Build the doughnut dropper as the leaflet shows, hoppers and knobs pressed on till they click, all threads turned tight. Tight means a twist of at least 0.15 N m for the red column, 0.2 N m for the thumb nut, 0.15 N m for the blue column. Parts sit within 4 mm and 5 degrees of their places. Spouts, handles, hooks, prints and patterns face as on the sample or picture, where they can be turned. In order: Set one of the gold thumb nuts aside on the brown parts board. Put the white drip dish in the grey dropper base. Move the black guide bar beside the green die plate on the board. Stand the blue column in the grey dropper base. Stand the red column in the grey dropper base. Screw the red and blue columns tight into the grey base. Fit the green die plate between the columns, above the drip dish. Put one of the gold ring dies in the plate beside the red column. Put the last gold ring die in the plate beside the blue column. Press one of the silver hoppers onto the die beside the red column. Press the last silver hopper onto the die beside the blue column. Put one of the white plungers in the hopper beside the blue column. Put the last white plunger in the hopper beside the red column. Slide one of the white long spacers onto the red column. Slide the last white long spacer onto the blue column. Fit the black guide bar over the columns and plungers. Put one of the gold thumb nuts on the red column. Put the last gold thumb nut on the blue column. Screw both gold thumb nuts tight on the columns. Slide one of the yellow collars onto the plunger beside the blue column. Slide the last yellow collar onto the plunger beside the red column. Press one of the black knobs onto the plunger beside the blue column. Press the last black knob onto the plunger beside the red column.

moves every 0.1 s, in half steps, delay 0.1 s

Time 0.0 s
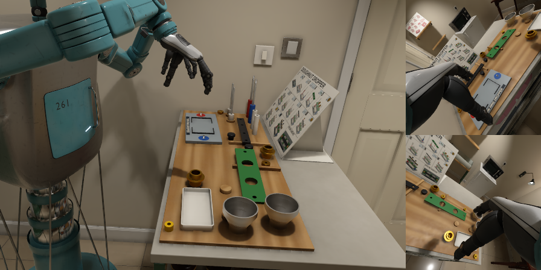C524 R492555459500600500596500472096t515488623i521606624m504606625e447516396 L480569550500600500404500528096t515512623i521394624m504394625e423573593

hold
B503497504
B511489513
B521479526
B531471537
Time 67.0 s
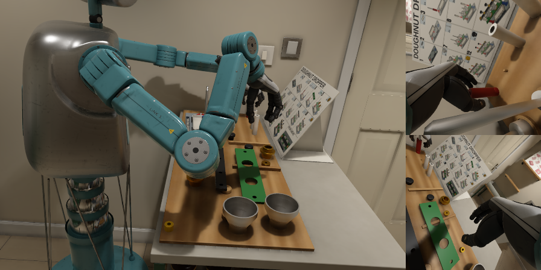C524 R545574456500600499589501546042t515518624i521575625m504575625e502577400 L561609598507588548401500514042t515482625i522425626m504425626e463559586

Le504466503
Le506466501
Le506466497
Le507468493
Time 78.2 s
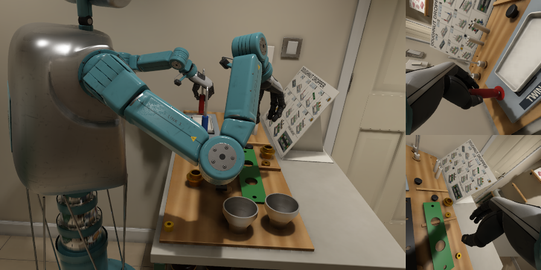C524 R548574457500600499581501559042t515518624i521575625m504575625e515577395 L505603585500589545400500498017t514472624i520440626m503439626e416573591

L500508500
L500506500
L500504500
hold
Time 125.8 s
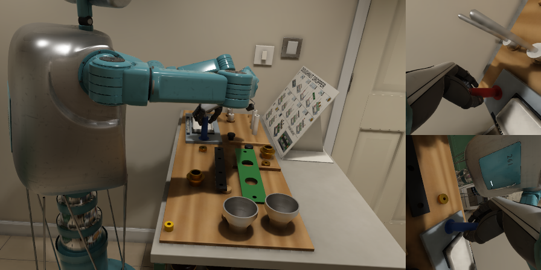C524 R509606524482587545407500464021t515528625i521564626m504564626e523552447 L506605587455589500502501400022t515472625i521436626m504435625e458571546

Rt500502499i500497499m500499499 Li500501499m500505500
Rt500509498i499494498m500498499 Li500500499m500505500
Rt501515496i499490497m500497498 Lt500493499i500505499m500500499
Rt501515496i499489497m500496498 Lt501487497i499508498m501500499
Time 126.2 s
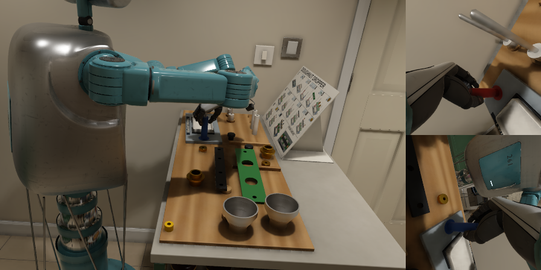C524 R509606524482587545407500464019t515529624i521563626m504563625e523552447 L506605587455589500502501400021t515474625i521437625m504438626e458571546

Rt501515496m500495498 Lm501501499
R500500500500502500500 L498502500500502500500t501487497i499509498m500503499
R500500500500512500500 L498502498500522500500
R498500498500524500500i499489496e510490469 L498500498500550500500i500510497m500504498e461572519
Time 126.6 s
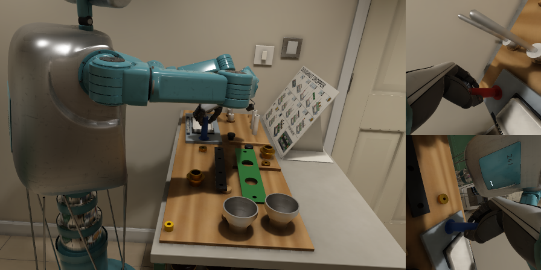C524 R509606523483587545407500464018t515530624i521563626m504563625e523552447 L506605587455589500501501400019t515471624i521438626m504437625e458572546

R498498498500532498500t502516495i499488496m501495498 L497502495500566502500t501486496i499511496e444576541
R498498500500538500500 L497504494500578502500t501484495i499511496e434568556
R496500499500546500500 L495504493498598502500t500483495
R496500499500554498500 L491504493498612502500
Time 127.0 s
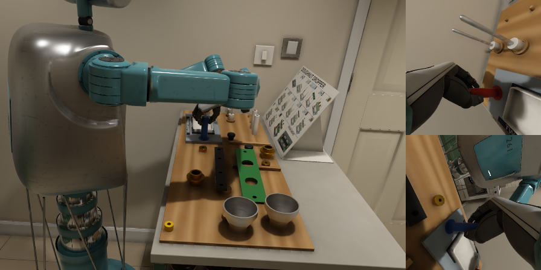C524 R508606523495588548401500490018t515530624i521563626m504563625e526550436 L506605586461589523450501414018t516471625i521439626m504438625e442590556

R496500501500556498500 L489504494500618500500e399552563
R498500502500554500500 L488504496500618500500
R498500502500552500500e502460470 L488504500498620502500
R498500502502548500500 L488504502498620502500
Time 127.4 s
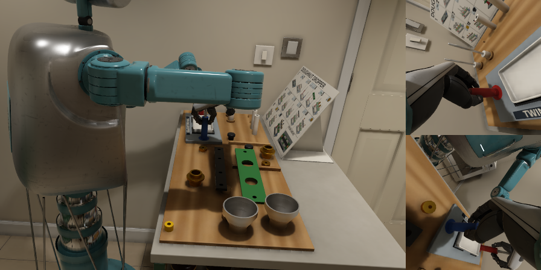C524 R508606523513588546403501525018t515530624i521563626m504563625e527547429 L506606586487589544404500472018t515471624i521439626m504438625e427598566

R500500502502542500500 L487504504498618500500
R500500502500538500500e493438509 L489504509498618500500e452468556
R499500504500534500500 L490504511498618502500e486460544
R502498502500526500500 L494502511498596500500
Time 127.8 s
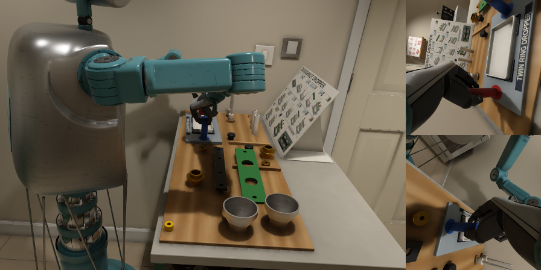C524 R508606524527587540416501554018t515530624i521563626m504563625e526536428 L504606586525589538417499556018t515471624i521439626m504437625e411594579

R502498500 L499500508498550498500
Re498494500
L502502502500502500500e502498500
hold
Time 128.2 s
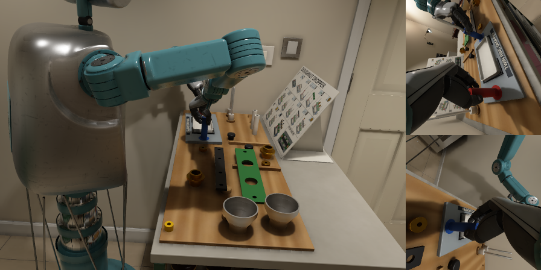C524 R508606524531588537423501563018t515530624i521563626m504563625e525527431 L504606586539589523449500586018t515471624i521438626m504437625e412589583

hold
L502502500i500512496
hold
hold
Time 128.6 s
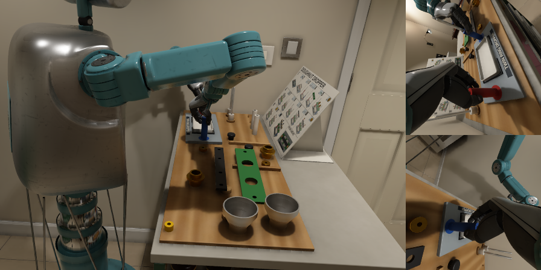C524 R508606524531588537423501563018t515530624i521563626m504563625e525528431 L504606586539589523449500586018t515471624i521439626m504437625e413589583

hold
L500500500
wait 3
Rt501512497i500491498m500496499 L502502500t501488497i499509497m500503499
R502500500500498500500t500504499i500497499m500499499 L502502502500498500500t500496499i500503499m500501500
R504500501500492500500t500499500i500501500m500501500 L502502500500492500500t500501500i500499500m500499500
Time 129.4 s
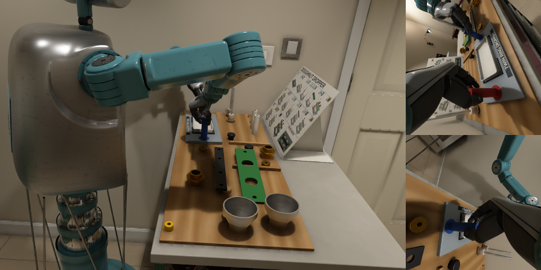C524 R508606524531588537423501563018t516530624i521563626m504563625e525528431 L504606586539589523449500586018t515471624i522439626m504437625e413589583

R504500499500484500500t500499500m500501500 L502502500500478500500t500501500i500499500m500499500
R504500499500478500500t500498500i499502500m500502500 L504502499502442502500t500502500i500498500m500498500
R502502498500476500500t499497500i500502500m500502500 L509502495502406502500t500502500i500498500m500497500e497532475
R502502498500470500500t499494500i500506500m500506500 L511500493500390500500t500505500i500493500m500494500e522538459
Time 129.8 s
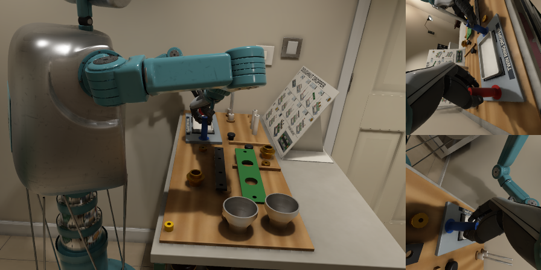C524 R508606524527588540416500555022t516529624i521566626m504565626e527536427 L504606586532589531432499573022t515473625i522436626m504435625e411591582

R504500499500462500500i500507499m500506500 L510500497500386498500t500505500i499492499m500494500e547532448
R504500499500458500500i500504499 L512498500502384498500i499494500
R504500499500454500500t500498500 L512498502502384498500
R504500499500452500500 L512498504502384500500
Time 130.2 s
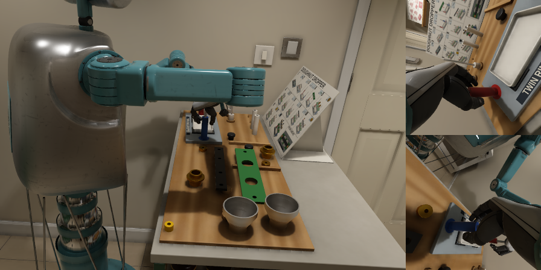C524 R508606523513588546404500527034t515523624i521572625m504571626e527548429 L505606586495589545401500489034t515478625i521428625m504429625e425597568

R504502501500450500500e494516542 L509500505502384500500
R504502501500450500500 L509498505502384500500
R504500501500452500500 L507498507502388500500
R504500501500460500500 L503498508502404500500e581430440
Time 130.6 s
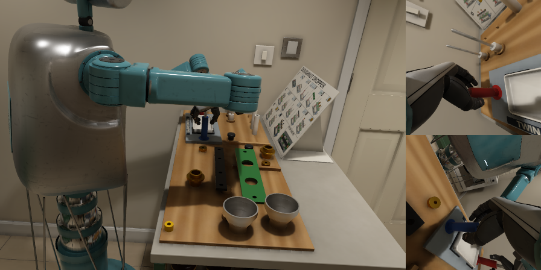C524 R509606523498587548400500495034t515522624i521572625m504572626e526551436 L506606587466589529435500424035t515478624i521428626m504429625e440592558

R504500501498466498500 L501500508500422502500e566430442
R502500500498470498500 L499502504500432502500e558420457
R502500500500480500500 L500502500500454502500
R502500502500492500500 L500500498500480500500
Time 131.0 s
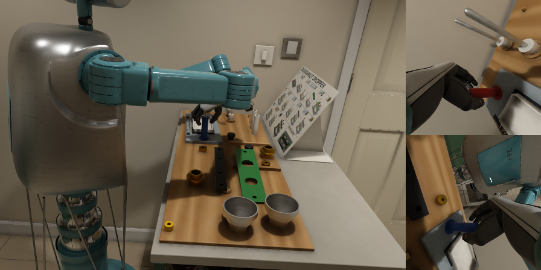C524 R509606523485588546405500468034t515522624i521572625m504572626e523552445 L506606587455589504493500400035t515478624i521428626m504429625e456576547

L500500498500496500500
hold
hold
Rt500499500 Lm500499500
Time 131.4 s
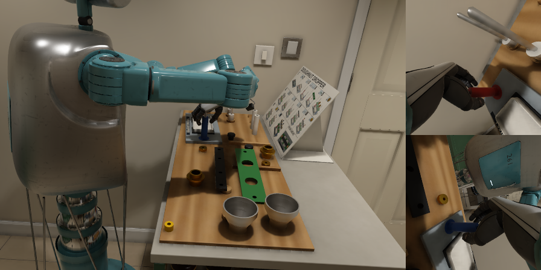C524 R509606524483588545406500465034t515522624i521572625m504572626e523552447 L506606587454589500502501400035t515478624i521428626m504429625e458571546

Rt500495500i500504500m500504500 L500498502t501504500i500496500m500495500
hold
hold
R500496500 L500496500t500502500
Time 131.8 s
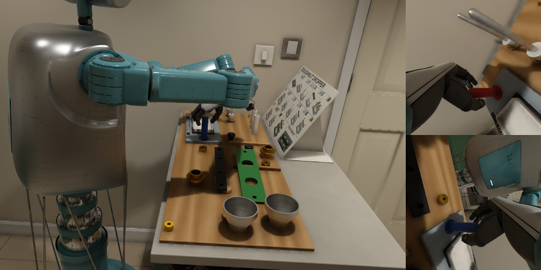C524 R509606523483588545406500465042t515518624i521575625m504575626e523552447 L506606587454589500501500400042t515481624i521425626m504424625e458571547

R500492500 L500492500
hold
R500498500 L500498500
hold
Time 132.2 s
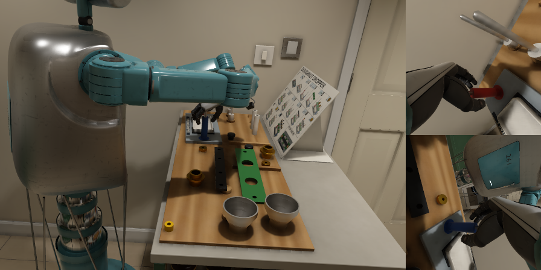C524 R509604523483588545406500465043t515518624i521576625m504576626e523551446 L506604587454589500501500400043t515482625i521424626m504424625e458571547

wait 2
Re498520498
Re496538497
Re494542497
Re494538501
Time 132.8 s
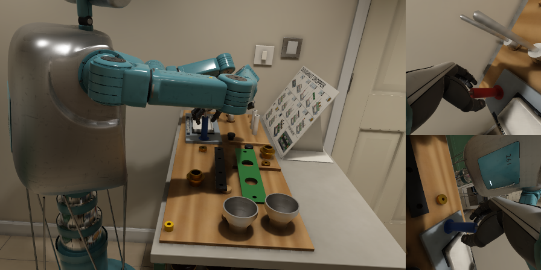C524 R509604523483588545406500465043t515518624i521576625m504576626e523555446 L506604587454589500501500400043t515482625i521424626m504424625e458571547

Re492538503
hold
hold
hold
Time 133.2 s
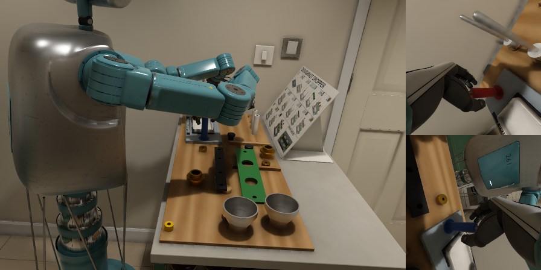C524 R509604523483588545406500465043t515518624i521576625m504576626e521562446 L506604587454589500501500400043t515482625i521424626m504424625e458571547

R498502500t500503500i500499500m500498500 L500504500t500498500i500503500m500501500
R498504500500498500500m500499500 L500506500m501500500
R498506498t501507499i500497500m500498499 L500506500t500494499i500505499m500502500
R500506500t500502500i500498500m500497500 L500504500t500498500i500502500
R500504500t500502500m500498500 Lt500497500i500503500m500501500
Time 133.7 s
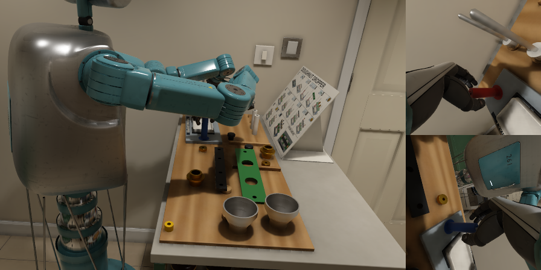C524 R509605523483588545407500464039t515521624i521575625m504574625e521563446 L506605587454589500501500400039t515480624i521428626m504424625e458571547

Rt500507499i500496499m500497499 Lt500493499i500506499m500502500
Rt500501500i500499500m500499500 Lt499500500i500501500m500500501
Rt500506499i500496499m500497499 Lt500501500i500498500m500503500
Rt500500501i500499501m500498501 Lt500500501i500501500
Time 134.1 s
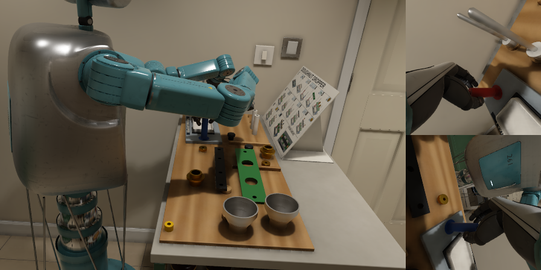C524 R509606523483588545407500464030t515526624i521571625m504571625e521563447 L506606587454589500501500400030t515475624i521432625m504426625e458571547

Rt500502500i500497500m500496500 Lt500497500i500505500m500506499
Rt500502501i500497501m500496501 Lt500496500i500505500m500505500
Rt500504500i500495500m500495500 Lt500495500i500504500m500505500
Rm500495500 Lt500496500i500505500m500504500
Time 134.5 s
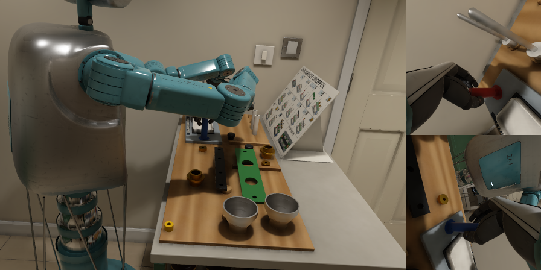C524 R509606523483588545407500464026t515527624i521568625m504567625e521563446 L506606587454589500501500400026t515474624i521435625m504432625e458571547

Rt500499500i500495500m500494500 Lt500501500i500505500m500505500
Ri500495500m500495500 Li500505500m500505500
Ri500495500m500500499 Li500499500m500505500
Rt500502499i500499499m500498499 Lm500505500
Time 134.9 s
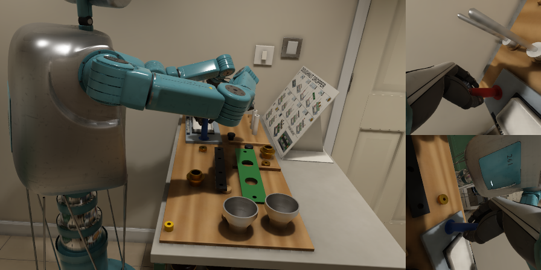C524 R508606523483588545407500464021t516526625i521563626m504563626e521563446 L506606587454589500501501400022t515474624i521438626m504437625e458571547

Rt500509498i500497499m500497499 Lt500498500i500503499m500500499
Rt500513497i499494498m500495499 Lt500493499i500507499m500501499
Lt501490498i499509498m500502499
R500500500500508500500i499493498m500495498 L500500498500504500500t501489498i499509498m500504499
R496500499500546500500 L500500498500528498500t501490497i499509497
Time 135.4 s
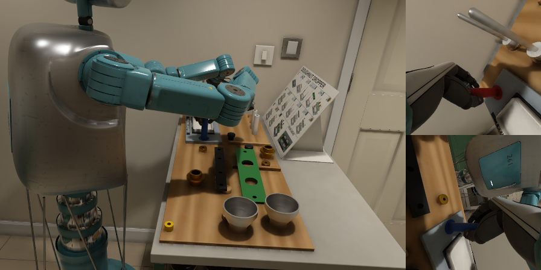C524 R509606523483588545407500464019t515529624i521562625m504563626e521563446 L506606587454589500501500400020t515473624i521438626m504438625e458571547

R492502499500586498500 L501500496500554498500e454576524
R490502501502600498500t501512497i500492498m501494498 L499500494500566500500t501489497e443570545
R492502503502598500500t502514496i500490497m501493497 L497502494500566502500e445554551
R494500503502590500500t502515496 L497502494500566502500t500488497i500509497
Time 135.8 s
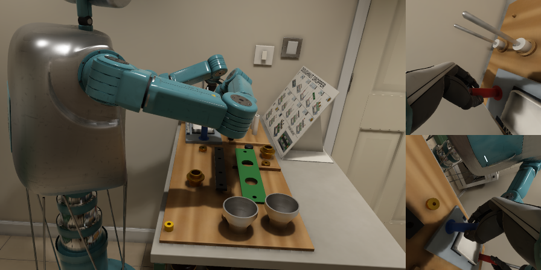C524 R508606523512588546403502523018t515529624i521562625m504562626e525564427 L506606587458589517463501407019t516472624i521439626m504439625e447586554

R495502503502582500500e503496466 L497500494500566502500t500486496i500511496m500504498
R495502505502580500500e496514487 L495500495498566500500t500485496i499512496
R495502505502580500500 L495500495498568500500i499512496
R497502508502586500500 L494500497500568500500t500486496
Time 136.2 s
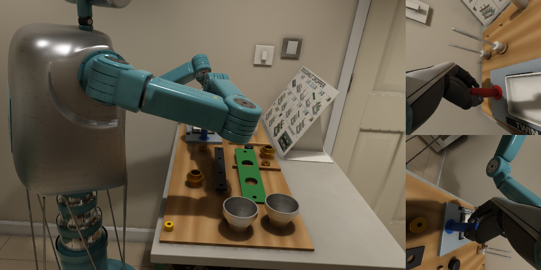C524 R507606524534588534428501569018t515530624i522562625m504562625e525565423 L506606586469589533427501431018t516472624i522439626m504439625e438593560

R499500510502596500500 L494500497500568500500
R501500510502606500500 L492500499498568500500
R503500510502610498500 L492500501498568500500
R505500511500612498500t502513496i499491497m500494498 L492500501500568500500
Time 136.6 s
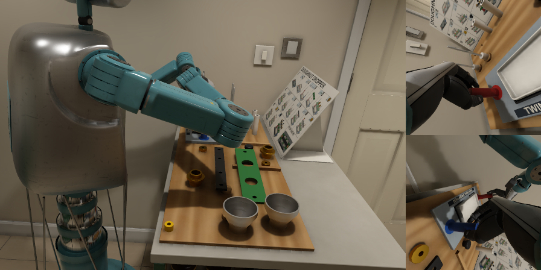C524 R507606525548588500499500600018t515529624i522562625m504562625e519574441 L505606586493589545402501482018t516471624i521438626m503439625e422598569

R507500509500612498500t501512497i499492498 L494500503500568502500
R507500507500600498500t501513496i499492497e454488603 L494500503498562502500
R505500505500578498500t501512497i499493498e487424581 L495500503498550500500
R506500503500566498500t501511497i499494498m500495498e499388566 L495500503498540500500
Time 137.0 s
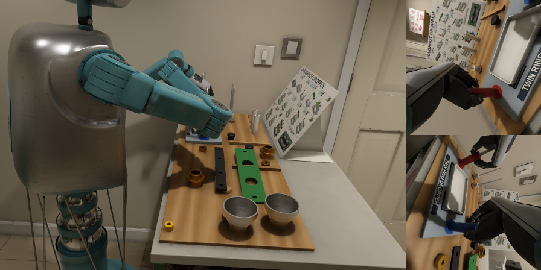C524 R507606526535588467568500573018t515529624i522562625m504562625e511570463 L505606586514589543405500530018t516471624i521438626m503439625e414596576

R508500501500568500500e485392563 L495500505500542500500t499489497i499511496
R510500499500584500500t502513496i499492497e463404568 L495500505500554500500t499488497i499512496
R512500500500600500500t502515496i499491497m501494498e444422569 L495500507500562502500t499487496m501505498
R512500498500608500500e432446567 L495500509500566502500
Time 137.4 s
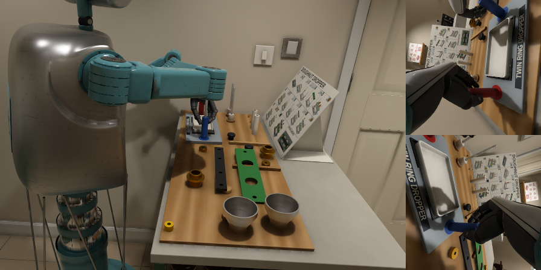C524 R508606526517587454594500534018t516529624i521562625m504562625e507553473 L505606586527589537418500557018t515472624i521439626m503439625e411594580

R511500495502600500500t501516496e436468554 L495498507500562500500
R506498497502562500500e459486531 L497498506500540500500
L499498504500514500500
hold
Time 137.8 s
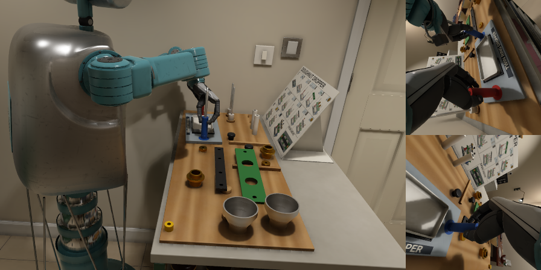C524 R509606526485587454595500469018t516529624i521562625m504562626e494546485 L504606586539589523449501586018t515472624i521438626m504439625e412589583

R500500498500500500500
hold
Rt500512497i500493498m500496498 Lt500490498i500510497m500503499
Rt500504499i500498499m500499499 Lt500497499i500503499m500501499
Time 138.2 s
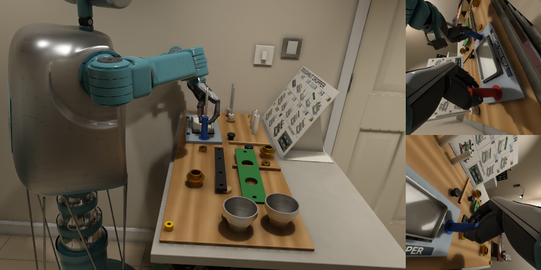C524 R509606526484588454594499467018t516528625i522561625m504562626e494546485 L504606586539589522449501586019t515472624i521438626m504438625e412589584

R498500498500496502500t500499500i500501500m500501500 L499500504500496500500t500501500i500499500m500499500
R498500498500490502500t500499500i499502500m500501500 L502500502500490500500t500501500i499498500m500499500
R498502500500476502500t500498500i500502500m500502500e516498488 L502500500500480500500t500502500i499499500m500498500
R494502499498444500500t499498500i500502500m500503500e538506471 L502500498500458502500t500503500i500498500m500498500
R490502499498412500500t499495500i500505500m500507500e559516450 L505500497502438502500t500506500i500494500m500493500
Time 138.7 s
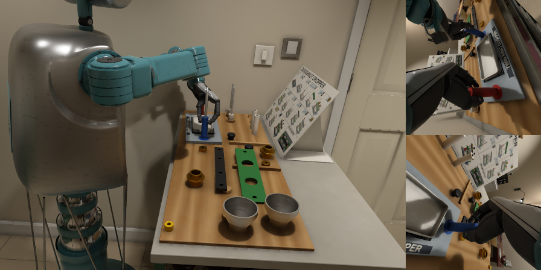C524 R509606525490587452598500480023t517526625i521564625m504563626e498545482 L504606586537589527440501580023t515473624i521435626m504436625e411590583

R488502498500394502500t499495500i500507501m500508500e569526435 L507502495502428500500t500505500i500491499m500493500
R490500499502388502500t499497500e569518427 L507500495500426498500t500502500
R488502496500388502500i500503500 L506500497500424500500i500497499
R489500494500388500500 L508498497500424500500i500501500
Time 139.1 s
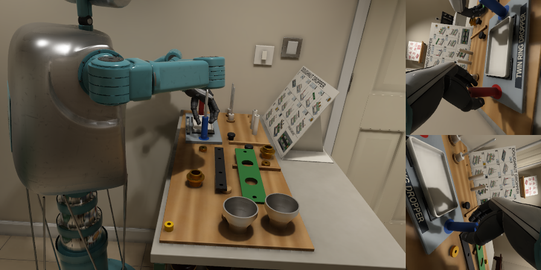C524 R508606525523587457589500546034t516522625i521570626m504571626e509549471 L505606586520589540411500545035t515478624i521428625m504429625e411594579

R491500491500388500500t500501500e560484399 L508498499500424500500
R493502489498388502500i500501500e556486386 L508500499500424500500
R498502488498388502500e547480377 L508500501502424500500
R500502488498388502500e532472383 L506500503502424500500
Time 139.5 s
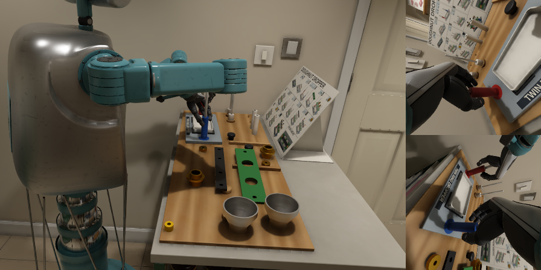C524 R507606525548587487526500597034t515522625i521571625m504572626e522545450 L505606586496589544400500490034t515478624i521429625m504429625e422597571

R500502488498396502500e517462405 L506498503502430500500
R501502490499406504500e504444438 L506500503500438500500
R503502494499422504500e493424477 L503500505500448500500
R506498499502450502500 L501500504502466500500
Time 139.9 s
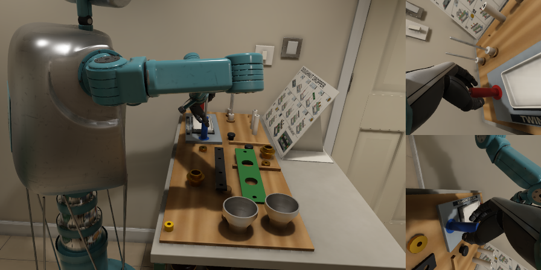C524 R507606523543587523450502587034t516522625i521571625m504572626e526537431 L506606586474589537419500442034t515478624i521429625m504429625e434594563

R502498500500470502500 L502498502502480500500
R500500498498478502500e480442530 L500502500500486500500
R508498501500482500500e488470515 L502500500500486500500
R508500501500482500500e505514493 L502500500500486500500
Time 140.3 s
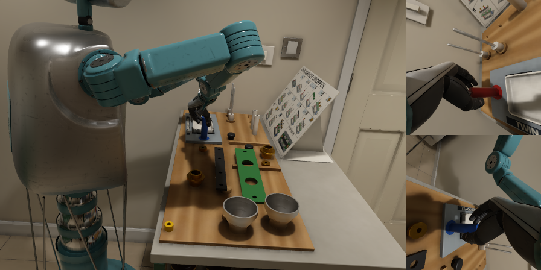C524 R507606523533588535426501568034t516522625i521571625m504572626e522521434 L506605586467589531433500426034t515478624i521429625m504429625e440591560

R502502500500480500500e517544478 L502502500500486500500
R500498498500478500500 L502498502500486500500
R501502496500478500500 L498500502500486500500
R502500498500478500500 L502498502500486500500
